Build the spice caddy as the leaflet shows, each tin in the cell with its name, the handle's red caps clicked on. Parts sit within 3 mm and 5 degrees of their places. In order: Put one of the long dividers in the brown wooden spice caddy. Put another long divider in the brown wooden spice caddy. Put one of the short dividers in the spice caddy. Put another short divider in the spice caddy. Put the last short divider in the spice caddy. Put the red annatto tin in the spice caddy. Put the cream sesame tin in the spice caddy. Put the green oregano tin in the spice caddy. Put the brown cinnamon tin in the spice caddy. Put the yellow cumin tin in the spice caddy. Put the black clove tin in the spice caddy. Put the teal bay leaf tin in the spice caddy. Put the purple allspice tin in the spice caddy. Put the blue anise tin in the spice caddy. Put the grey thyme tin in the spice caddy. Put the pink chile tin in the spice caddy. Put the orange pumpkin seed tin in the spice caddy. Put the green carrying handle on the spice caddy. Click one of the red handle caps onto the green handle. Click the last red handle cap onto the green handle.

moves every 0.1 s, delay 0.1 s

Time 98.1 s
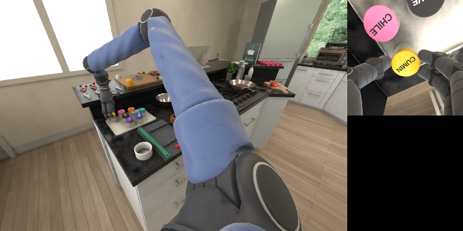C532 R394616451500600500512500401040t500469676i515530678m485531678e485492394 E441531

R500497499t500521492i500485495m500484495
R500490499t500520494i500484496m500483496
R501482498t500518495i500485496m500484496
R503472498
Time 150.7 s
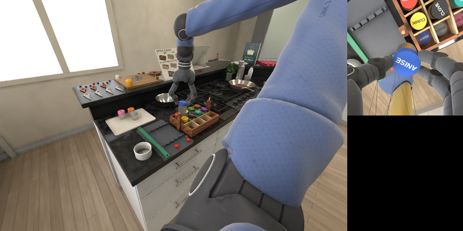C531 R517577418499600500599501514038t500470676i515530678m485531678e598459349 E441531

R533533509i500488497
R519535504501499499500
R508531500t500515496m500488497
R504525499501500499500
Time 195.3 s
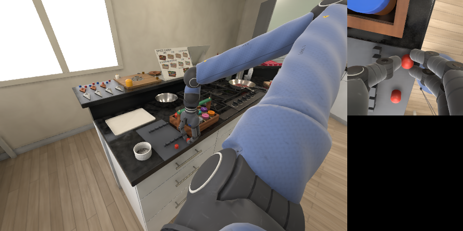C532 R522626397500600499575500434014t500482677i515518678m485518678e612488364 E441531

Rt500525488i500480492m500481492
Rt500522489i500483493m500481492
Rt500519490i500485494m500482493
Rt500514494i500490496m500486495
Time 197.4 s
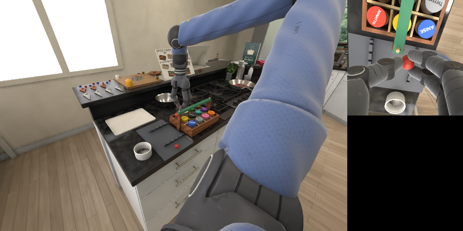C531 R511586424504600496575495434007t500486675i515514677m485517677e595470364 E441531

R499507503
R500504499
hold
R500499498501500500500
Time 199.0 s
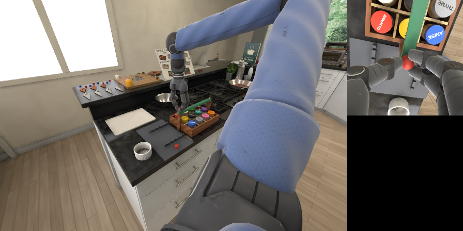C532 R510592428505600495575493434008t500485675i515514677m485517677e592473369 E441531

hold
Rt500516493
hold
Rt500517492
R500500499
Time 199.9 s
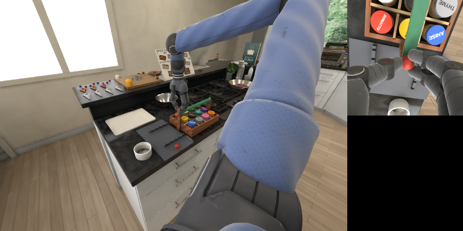C531 R510593428505600496575494434007t500485675i515514676m485516677e592474370 E441531

Rt500522489i500484493m500482493
R501505499
R501501498
R501498498
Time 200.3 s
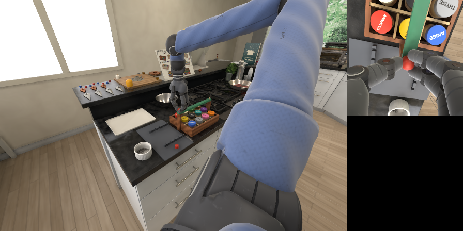C531 R510594428505600495575494434006t500486675i515513676m485516676e591474371 E441531

R501496498
R501496498
R501496498
hold
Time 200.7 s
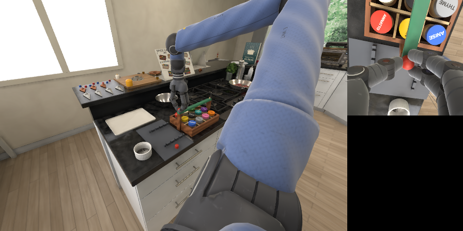C532 R510593427505600495575493434007t500486675i515513676m485516677e592474369 E441531

hold
R501497498t500512495i500492497m500491497
R501498498t500501500i500499500m500499500
Rt500499500i500501500m500501500
R501497499t500498500i500503500m500503500
R500492499t500497499i500504499m500504499
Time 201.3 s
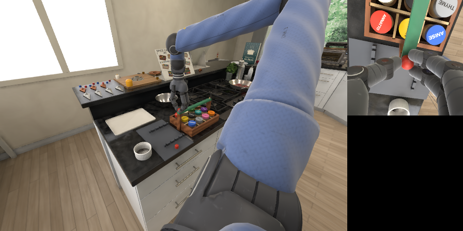C532 R510593427505600495575493434011t500483676i515515677m485518678e592474370 E441531

R500485498t500492500i500509501m500508500
R500479492t500491500i500509501m500508500
R499479485500499500500t500493501m500505501
R497493472500495500500i500504501
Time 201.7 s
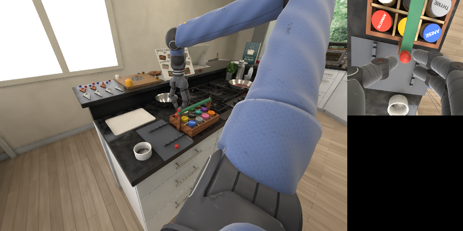C532 R510586425505600496575494434029t500474676i515524677m485526677e592470366 E441531

R497512460500490501500t500498501
R496526453500486502500
R496533452500483503500e518516500
R496536452501482503500i500501500
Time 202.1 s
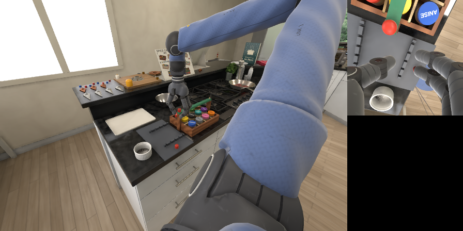C531 R508596407503600497587496451032t500472677i515526678m485527678e599474364 E441531

R496536454501482503500
R497534460501485502500
R498532468500489502500
R498528477500493501500
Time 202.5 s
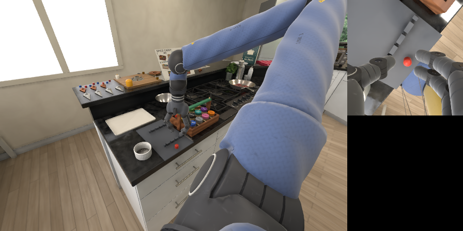C531 R506610392501600500595499470032t500472677i515527678m485527678e603479366 E441531

R499524485500496501500
R499517492
R500510495
R500504498
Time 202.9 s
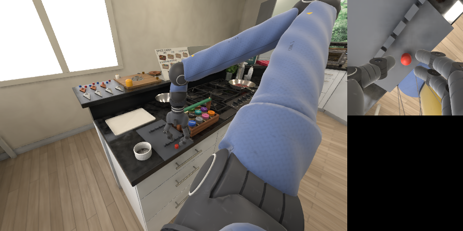C532 R506620386500600500597500475032t500472677i515527678m485527678e603486371 E441531

hold
hold
hold
R499499495
R498500493
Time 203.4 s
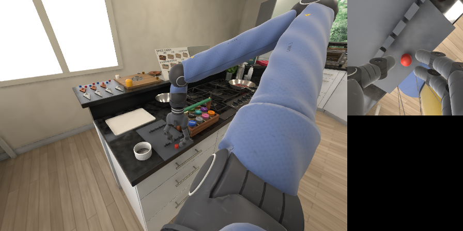C531 R506621386500600500597500475032t500472677i515527678m485527678e603487372 E441531

R498500495
hold
hold
hold
R500506498t500509500i500492500m500492500
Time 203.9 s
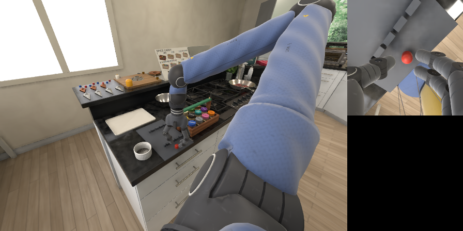C531 R505621385500600500597500475032t500472677i515527678m485527678e602487372 E441531

R500514498t500512500i500488500m500488500
R500513499t500512500i500488500m500488500
R500506499t500504499i500497499m500497499
Rt500511495i500492497m500492497
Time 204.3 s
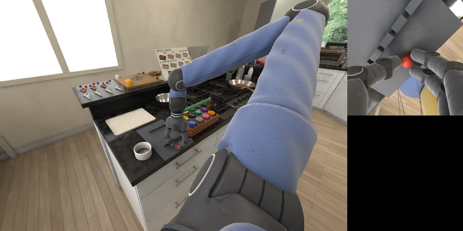C531 R505626385500600499597500475012t500482677i515517678m485517678e601490375 E441531

Rt500520490i500486494m500486494
Rt500522489i500483493m500483493
Rt500522489i500481492m500483493
Rt500522489i500480491m500482492
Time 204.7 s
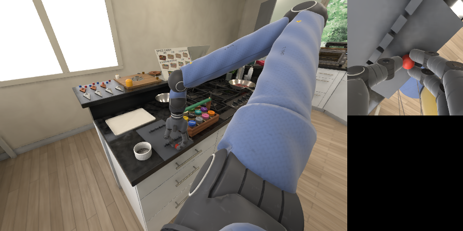C531 R505626385500600500597500475008t500485675i515517678m485516677e601490375 E441531

R500497498
R500491498
R500483499
R501474500
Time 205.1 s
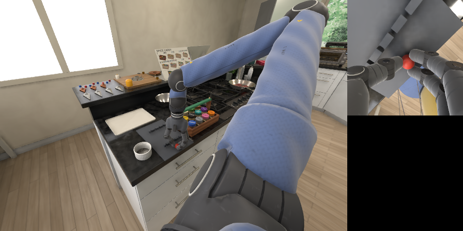C532 R505625385500600500597500475008t500486675i515516677m485515677e602489374 E441531

R503467502
R508461510
R513458520500501500500
R521461531500502499500
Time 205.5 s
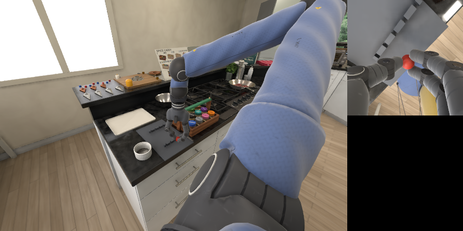C531 R508609388500600500597500475008t500486675i515516677m485515677e606479363 E441531

R528468540500502499500
R531476545500503499500e505486482
R533482547500503499500
R534486548500504498500
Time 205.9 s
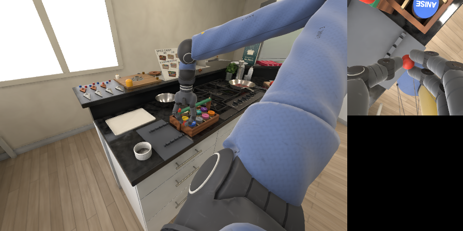C531 R518598404500600499596500472008t500486675i515516677m485515677e609474355 E441531

R534487548501504498500
R533487548501504498500
R534487548501504498500
R534487548501504498500
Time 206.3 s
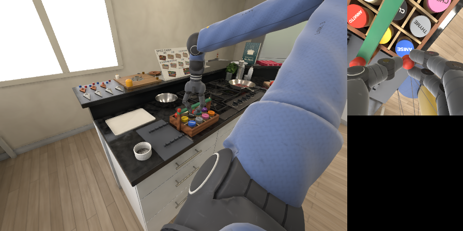C531 R533592425501600498594498466008t500486675i515516677m485515677e607470353 E441531

R534487548501504498500
R534487548501504498500
R534488548501503498500
R533490547501503498500
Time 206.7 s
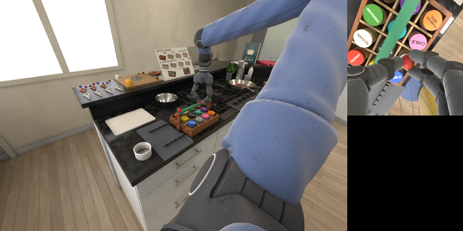C532 R549586449503600497591496460008t500486675i515516677m485515677e599468358 E441531

R532492546501503498500
R529496540
R525501533501502499500
R518507524
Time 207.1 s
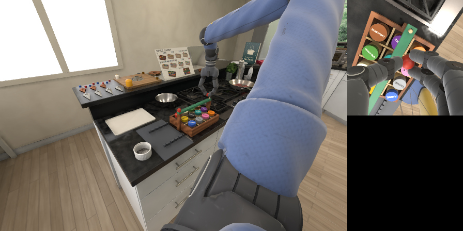C532 R563584468504600496590495457008t500486675i515516677m485515677e591470366 E441531

R512511516
R506511507
R502507502
R500502499501500499500
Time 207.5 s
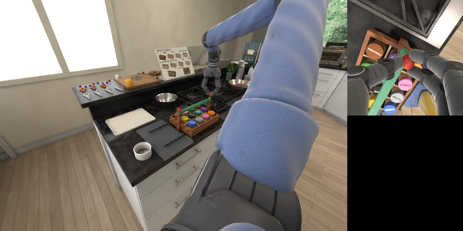C532 R567588474504600497590495456008t500486675i515516677m485515677e590473370 E441531

R500500498
hold
hold
hold
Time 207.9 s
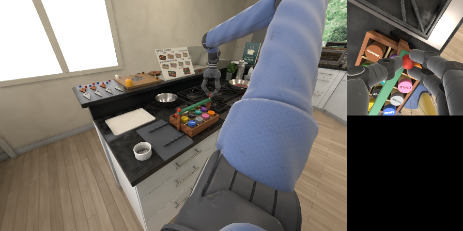C532 R567589474505600497589495456008t500486675i515516677m485515677e590473370 E441531

R498500497501500500500
R496503496
R497504497501500501500
R499504498
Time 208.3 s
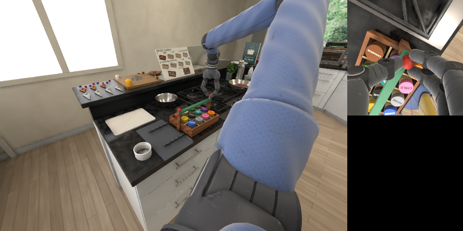C532 R566591474504600498589495456008t500486675i515516677m485515677e592474370 E441531

R501503498
R500503498
R500502498
hold
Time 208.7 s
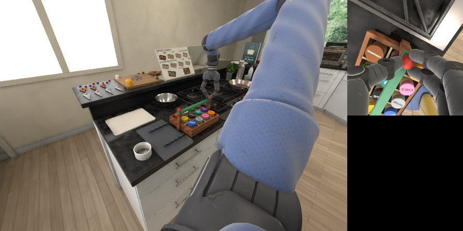C532 R566593474504600498590496456007t500486675i515516677m485515677e592475370 E441531

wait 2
Rt500522490i500479491m500482492
hold
R500501498
R500504498
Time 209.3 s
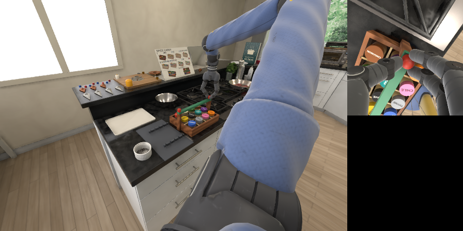C532 R566593474504600499590496456007t500485675i515516677m485515677e593475370 E441531

R501507498
R501509498
hold
Rt500523488i500482492m500483493
